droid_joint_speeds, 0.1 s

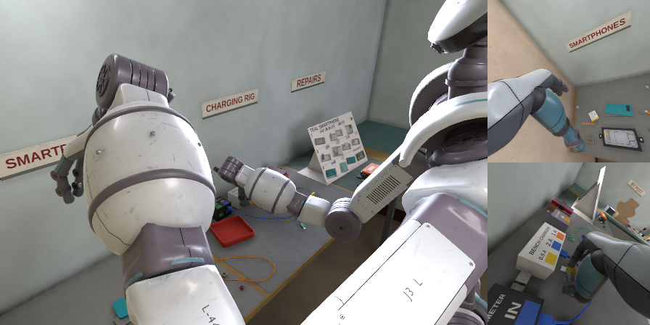R joints 34 -2 0 81 -42 -115 97, 660 -319 36, -1 -4 -100, -36 -93 4, 3, tips 23 40 133, 27 73 135, 9 55 83. L joints 68 70 -36 117 63 -91 45, 621 414 488, 0 0 -100, -99 -17 1, 119, tips 22 14 152, 30 -130 154, 6 -130 154. Torso joints 557. Base. Camera 137 771 825, 41 -80 -44, -89 -46 0

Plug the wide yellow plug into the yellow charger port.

[-0.01, -0.06, 0.07, 0.02, -0.10, 0.04, -0.05, 1.00, 0.000, 0.000, 0.000, 0.000, 0.000, 0.000, 0.000, 0.000, 0.000, 0.01, -0.01, 0.00, 0.00, 0.00, 0.00, 0.00, 0.00, 0.000, 0.000, 0.000, 0.000, 0.000, 0.000, 0.000, 0.000, 0.000, -0.001, 0.000, 0.000, 0.00]
